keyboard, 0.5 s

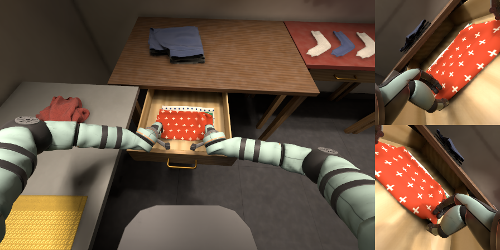R 92 656 342, 1 100 9, 7 -9 99, 22, tips 12 22 104, 18 57 105, 3 57 105. L -130 656 356, 1 100 10, -7 10 -99, 22, tips 13 -22 104, 18 -57 105, 3 -57 105. Base. Head 0 49. Camera 1322, 0 85 53, 100 0 0

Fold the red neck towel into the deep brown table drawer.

R> r40 s1 i1 z4 thumb 0 -1 0 index 0 1 0 middle 0 1 0 L> r40 s1 i1 z3 thumb 0 1 0 index 0 -1 0 middle 0 -1 0
